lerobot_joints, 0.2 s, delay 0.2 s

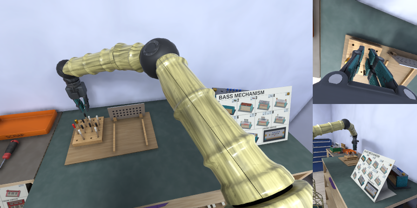R joints 107 -15 59 58 -56 -72 57, 785 336 139, -1 -2 -100, 11 -99 2, 15. Torso joints 687. Base. Head -5 41. Camera 135 -7 694, 75 -7 -65, -9 -100 0
{"j1.pos": 106.7, "j2.pos": -15.1, "j3.pos": 59.0, "j4.pos": 58.1, "j5.pos": -56.1, "j6.pos": -71.9, "j7.pos": 56.6, "grip.pos": 14, "t1.pos": 686.5, "forward.pos": 0.0, "left.pos": 0.0, "turn_left.pos": 0.0, "pan.pos": -5.2, "tilt.pos": 40.8}

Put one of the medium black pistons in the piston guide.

{"j1.pos": 106.5, "j2.pos": -16.4, "j3.pos": 58.8, "j4.pos": 56.8, "j5.pos": -55.9, "j6.pos": -71.5, "j7.pos": 56.3, "grip.pos": 14, "t1.pos": 686.6, "forward.pos": 0.0, "left.pos": 0.0, "turn_left.pos": 0.0, "pan.pos": -5.2, "tilt.pos": 40.8}
